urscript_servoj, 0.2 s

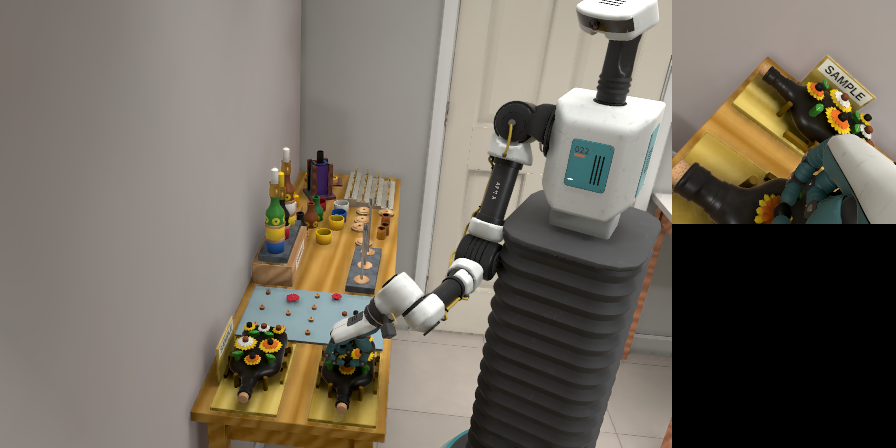R joints 15 2 80 -31 -78 65, 485 -335 71, 0 0 -100, 45 -89 0, 3, tips 18 34 106, 18 58 108, 7 45 63, -11 42 56, -22 42 51. Torso joints 426. Base. Camera 1440 233 977, -75 -48 -45, -55 83 4
servoj([0.2602, 0.0336, 1.4008, -0.5477, -1.3687, 1.1352])
rq_move(248)
set_thumb([0.018, 0.034, 0.106])
set_index([0.018, 0.058, 0.108])
set_middle([0.007, 0.045, 0.063])
set_ring([-0.011, 0.042, 0.056])
set_little([-0.022, 0.042, 0.051])
set_torso([0.426])
set_base([0.000, 0.000, 0.0000])

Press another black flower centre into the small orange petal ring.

servoj([0.2605, 0.0339, 1.3934, -0.5484, -1.3629, 1.1385])
rq_move(255)
set_thumb([0.018, 0.037, 0.104])
set_index([0.019, 0.054, 0.106])
set_ring([-0.011, 0.043, 0.055])
set_little([-0.021, 0.041, 0.051])
set_base([0.000, 0.000, -0.0001])
